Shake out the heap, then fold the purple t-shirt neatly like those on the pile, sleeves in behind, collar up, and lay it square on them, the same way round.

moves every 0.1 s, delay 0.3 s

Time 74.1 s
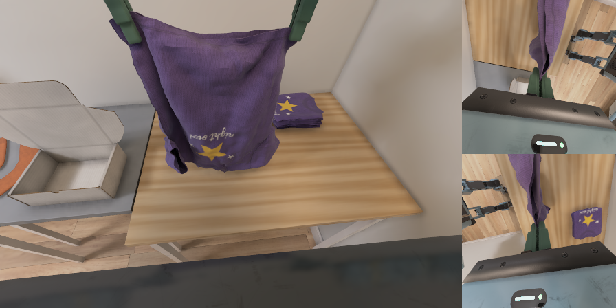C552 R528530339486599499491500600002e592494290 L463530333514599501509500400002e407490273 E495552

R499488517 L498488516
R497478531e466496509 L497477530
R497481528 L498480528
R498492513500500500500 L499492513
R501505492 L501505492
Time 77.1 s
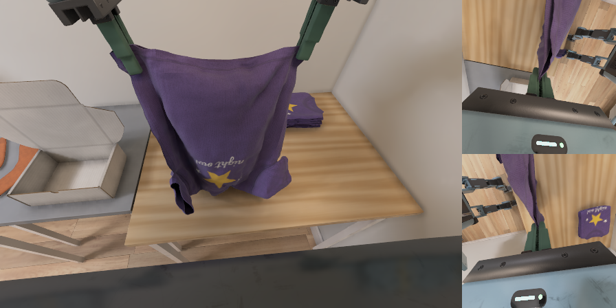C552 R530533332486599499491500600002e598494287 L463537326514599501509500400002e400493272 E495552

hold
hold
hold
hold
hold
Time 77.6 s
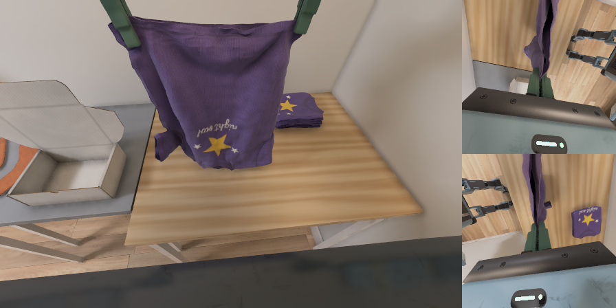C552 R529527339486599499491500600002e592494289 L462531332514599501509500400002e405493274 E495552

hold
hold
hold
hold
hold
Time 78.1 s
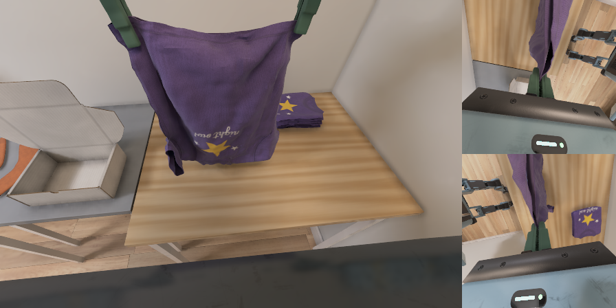C552 R529528339486599499491500600002e592494289 L462531332514599501509500400002e405493274 E495552

hold
hold
hold
hold
hold
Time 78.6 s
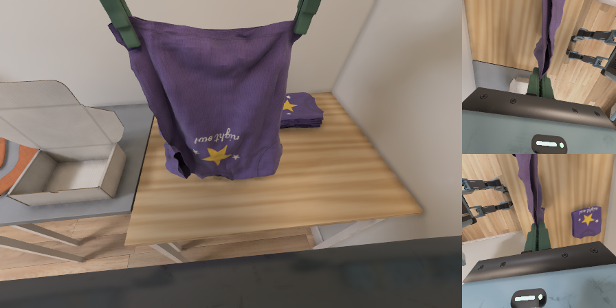C552 R529528339486599499491500600002e592494289 L462531332514599501509500400002e405493274 E495552

hold
hold
hold
hold
hold
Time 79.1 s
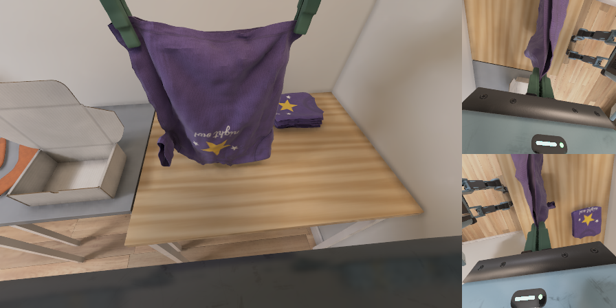C552 R529528339486599499491500600002e592494289 L462531332514599501509500400002e405493274 E495552

hold
hold
hold
hold
hold
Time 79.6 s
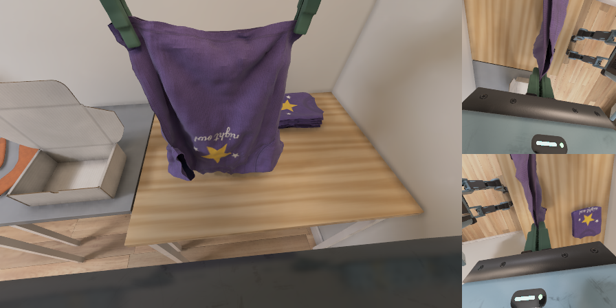C552 R529528339486599499491500600002e592494289 L462531332514599501509500400002e405493274 E495552

hold
hold
hold
hold
hold
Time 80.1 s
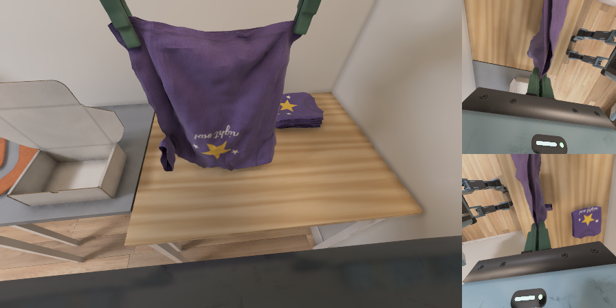C552 R529528339486599499491500600002e592494289 L462531332514599501509500400002e405493274 E495552

hold
hold
hold
hold
hold
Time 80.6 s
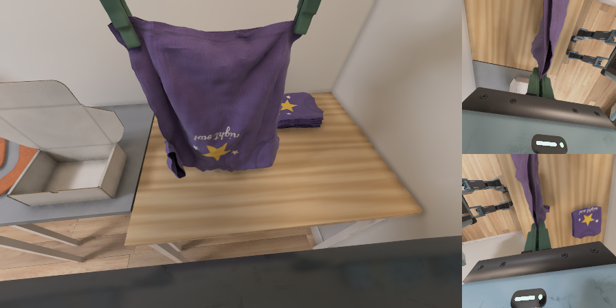C552 R529528339486599499491500600002e592494289 L462531332514599501509500400002e405493274 E495552

hold
hold
hold
hold
hold
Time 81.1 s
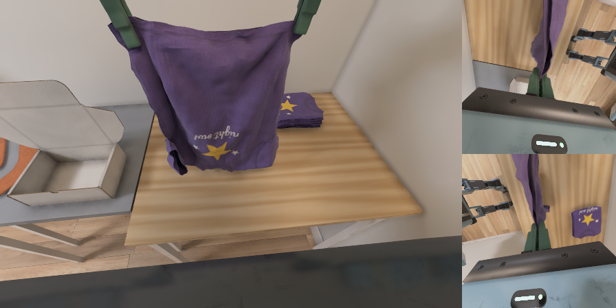C552 R529528339486599499491500600002e592494289 L462531332514599501509500400002e405493274 E495552

hold
hold
hold
hold
hold
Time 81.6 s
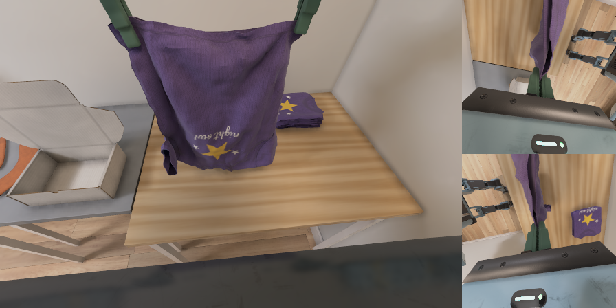C552 R529528339486599499491500600002e592494289 L462531332514599501509500400002e405493274 E495552

hold
hold
hold
hold
hold
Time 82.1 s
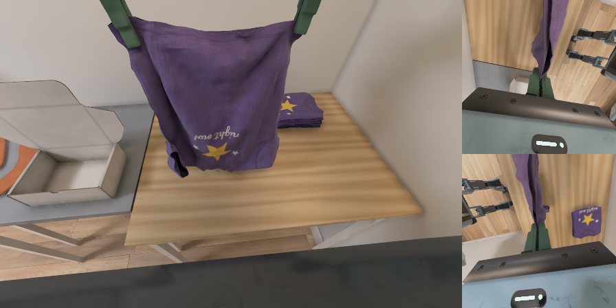C552 R529528339486599499491500600002e592494289 L462531332514599501509500400002e405493274 E495552

hold
hold
hold
hold
hold
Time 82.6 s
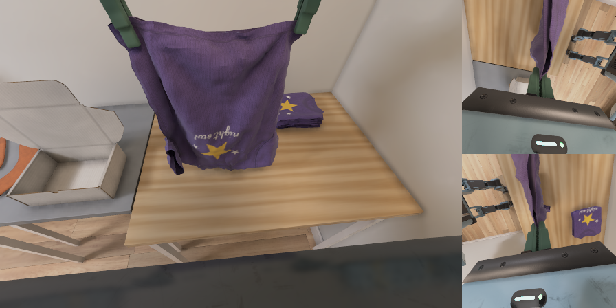C552 R529528339486599499491500600002e592494289 L462531332514599501509500400002e405493274 E495552

hold
hold
hold
hold
hold
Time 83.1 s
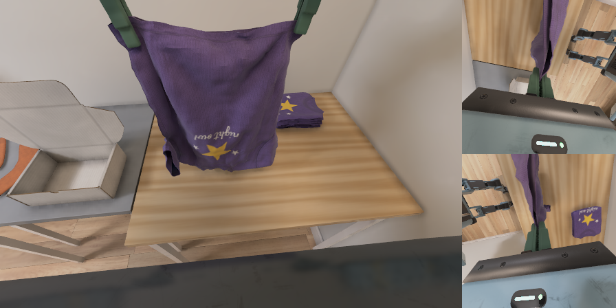C552 R529528339486599499491500600002e592494289 L462531332514599501509500400002e405493274 E495552

hold
hold
hold
hold
hold
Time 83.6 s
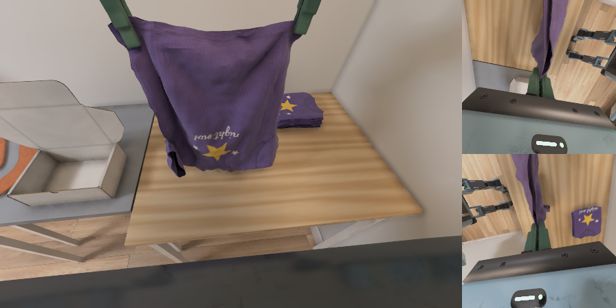C552 R529528339486599499491500600002e592494289 L462531332514599501509500400002e405493274 E495552

hold
hold
hold
hold
hold
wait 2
